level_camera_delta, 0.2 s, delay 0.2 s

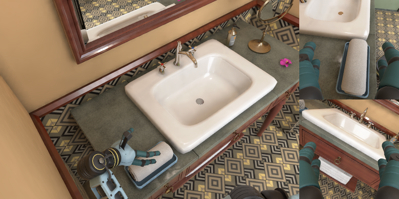R 581 769 461, -77 21 60, 49 -40 77, 112, tips 19 -66 131, 19 66 131, -19 66 131, -19 -66 131. L -49 755 399, 58 58 58, 71 0 -71, 112, tips 19 66 131, 19 -67 131, -19 -66 131, -19 66 131. Camera 919, -2 78 63, 100 3 0

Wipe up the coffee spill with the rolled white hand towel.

R500500500 L498494503500497500500i500501500m500500500r500501500
